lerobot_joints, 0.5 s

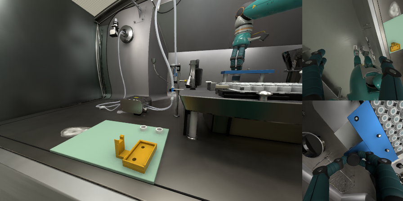R joints 75 117 -66 60 -73 104 63, 239 -724 1144, -2 1 -100, 12 99 1, 22, tips 0 -19 144, 12 19 146, -12 19 146. L joints 115 65 -60 94 -62 115 -26, 398 189 1248, 0 0 -100, 0 -100 0, 126, tips 0 75 145, 12 -74 147, -12 -74 147. Torso joints 482. Base. Head -45 12. Camera 174 -66 1091, 69 -69 -21, -71 -71 0
{"right_j1.pos": 75.0, "right_j2.pos": 117.1, "right_j3.pos": -66.3, "right_j4.pos": 60.5, "right_j5.pos": -73.1, "right_j6.pos": 103.8, "right_j7.pos": 62.7, "right_grip.pos": 17, "right_thumb_x.pos": 0.0, "right_thumb_y.pos": -19.3, "right_thumb_z.pos": 144.1, "right_index_x.pos": 11.5, "right_index_y.pos": 19.5, "right_index_z.pos": 146.2, "right_middle_x.pos": -11.5, "right_middle_y.pos": 19.4, "right_middle_z.pos": 145.8, "left_j1.pos": 114.6, "left_j2.pos": 65.2, "left_j3.pos": -60.0, "left_j4.pos": 94.4, "left_j5.pos": -62.0, "left_j6.pos": 115.3, "left_j7.pos": -26.1, "left_grip.pos": 100, "left_thumb_x.pos": 0.0, "left_thumb_y.pos": 75.1, "left_thumb_z.pos": 145.4, "left_index_x.pos": 11.5, "left_index_y.pos": -74.1, "left_index_z.pos": 146.5, "left_middle_x.pos": -11.5, "left_middle_y.pos": -74.1, "left_middle_z.pos": 146.5, "t1.pos": 482.1, "forward.pos": 0.0, "left.pos": 0.0, "turn_left.pos": 0.0, "pan.pos": -45.0, "tilt.pos": 11.9}

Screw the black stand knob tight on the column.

{"right_j1.pos": 71.0, "right_j2.pos": 117.9, "right_j3.pos": -64.0, "right_j4.pos": 60.5, "right_j5.pos": -70.8, "right_j6.pos": 102.9, "right_j7.pos": 111.3, "right_grip.pos": 5, "right_thumb_x.pos": 0.0, "right_thumb_y.pos": 5.7, "right_thumb_z.pos": 131.9, "right_index_x.pos": 11.5, "right_index_y.pos": -1.4, "right_index_z.pos": 138.0, "right_middle_x.pos": -11.5, "right_middle_y.pos": 0.4, "right_middle_z.pos": 137.9, "left_j1.pos": 114.6, "left_j2.pos": 65.1, "left_j3.pos": -60.0, "left_j4.pos": 94.2, "left_j5.pos": -62.0, "left_j6.pos": 115.3, "left_j7.pos": -26.1, "left_grip.pos": 100, "left_thumb_x.pos": 0.0, "left_thumb_y.pos": 75.1, "left_thumb_z.pos": 145.4, "left_index_x.pos": 11.5, "left_index_y.pos": -74.1, "left_index_z.pos": 146.5, "left_middle_x.pos": -11.5, "left_middle_y.pos": -74.1, "left_middle_z.pos": 146.5, "t1.pos": 482.2, "forward.pos": -0.1, "left.pos": 0.1, "turn_left.pos": 0.0, "pan.pos": -45.0, "tilt.pos": 11.9}
